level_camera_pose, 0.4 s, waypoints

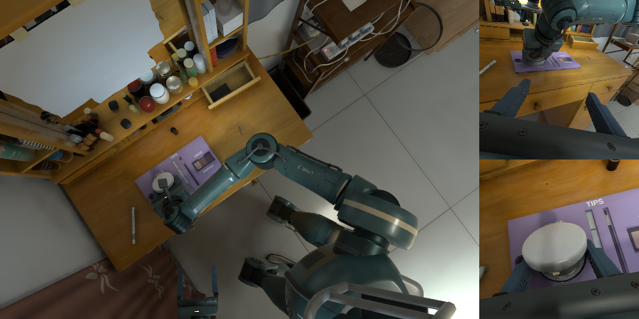R -233 1072 24, -33 82 47, 82 1 57, 73. L -120 987 -229, -8 27 96, 100 0 9, 86. Base. Camera 1097, 1 99 10, 100 -1 0
R442768256467582547582501557073 L470747193492527596600500509086 B500500500

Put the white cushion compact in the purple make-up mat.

R442768256467582547582501557086 L470747193493526596600500508086
